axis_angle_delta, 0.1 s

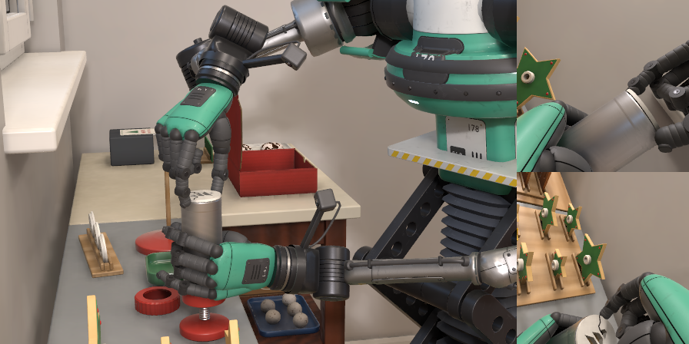R 487 -35 193, 1 0 -100, 93 36 1, 31, tips 15 15 124, 15 78 125, 6 44 71, -10 40 64, -21 39 57. L 513 -70 128, 54 -82 19, -82 -56 -10, 5, tips 22 -26 126, 25 -56 122, 6 -37 103, -10 -35 100, -28 -75 110. Camera 967 813 453, -54 -81 -24, -83 56 -1

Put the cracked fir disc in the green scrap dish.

right position: -0.1 0.0 0.3; gripper: 2.7; thumb: 0.0 0.2 0.0; index: 0.0 -0.3 0.0; middle: 0.0 0.0 -0.1; ring: 0.0 0.0 0.0; little: 0.0 0.0 0.0
left position: 0.0 0.0 0.1; rotation: 0.57 0.81 -0.13 0.3; gripper: 0.0; thumb: 0.0 -1.6 -0.3; index: -0.3 0.9 -0.3; middle: 0.1 0.5 -0.9; ring: 0.1 0.6 -0.8; little: 0.0 0.0 0.0
